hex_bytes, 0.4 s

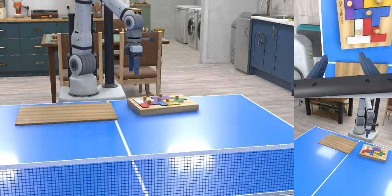R -60 396 1991, -1 100 0, 33 1 -94, 70. Camera 581, 0 26 97, 100 0 0

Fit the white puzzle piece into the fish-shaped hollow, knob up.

done
